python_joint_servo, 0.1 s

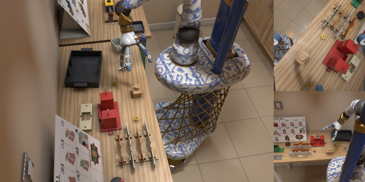R joints -66 6 -79 126 43 69 -35, 378 89 249, 0 58 -82, 100 0 0, 142, tips 0 -82 147, 71 41 147, -71 41 147. Torso joints 576. Base. Camera 675 973 1183, -21 -60 -77, -95 33 1
arm.servo_j([-1.149, 0.104, -1.377, 2.201, 0.754, 1.210, -0.615])
arm.gripper.move(0.142)
arm.move_thumb(0.000, -0.082, 0.147)
arm.move_index(0.071, 0.041, 0.147)
arm.move_middle(-0.071, 0.041, 0.147)
torso.move(0.576)
base.move(0.000, 0.000, 0.000)

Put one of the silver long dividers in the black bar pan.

arm.servo_j([-1.157, 0.113, -1.362, 2.208, 0.773, 1.195, -0.610])
